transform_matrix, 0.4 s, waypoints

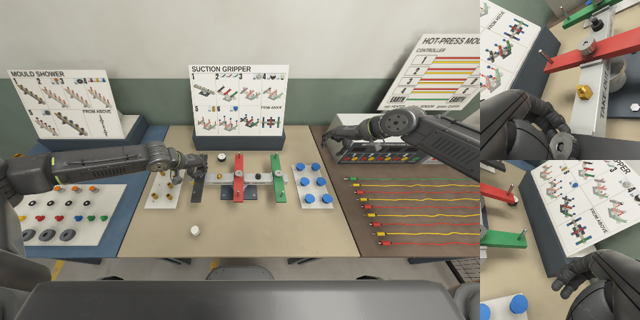R 509 -327 222, 0 0 -100, 77 64 0, 40, tips 13 13 105, 20 65 106, 5 65 105, -9 34 55, -18 33 50. L 471 161 118, -1 2 -100, -69 72 2, 23, tips 12 -23 104, 20 -57 105, 5 -59 104, -8 -34 51, -17 -33 46. Base. Head 0 52. Camera 128 0 650, 61 0 -79, 0 -100 0
right matrix: -0.643 0.766 -0.005 0.509 0.766 0.643 0.003 -0.327 0.006 -0.001 -1.000 0.222; gripper: 0.040; thumb: 0.013 0.013 0.105; index: 0.020 0.065 0.106; middle: 0.005 0.065 0.105; ring: -0.009 0.034 0.055; little: -0.018 0.033 0.050
left matrix: -0.724 -0.689 -0.013 0.471 -0.689 0.724 0.015 0.161 -0.001 0.020 -1.000 0.118; gripper: 0.023; thumb: 0.012 -0.023 0.104; index: 0.020 -0.057 0.105; middle: 0.005 -0.059 0.104; ring: -0.008 -0.034 0.051; little: -0.017 -0.033 0.046
base: 0.000 0.000 0.000
head: -0.002 0.909

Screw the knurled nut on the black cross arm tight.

right matrix: -0.643 0.766 -0.004 0.508 0.766 0.643 0.005 -0.328 0.006 0.000 -1.000 0.221; index: 0.020 0.066 0.105; little: -0.017 0.033 0.050
left matrix: -0.996 0.089 0.000 0.473 0.089 0.996 0.006 0.161 0.001 0.006 -1.000 0.119; gripper: 0.008; thumb: 0.013 -0.035 0.101; index: 0.019 -0.051 0.103; middle: 0.005 -0.052 0.103; ring: -0.008 -0.034 0.049; little: -0.017 -0.033 0.044
head: 0.001 0.907
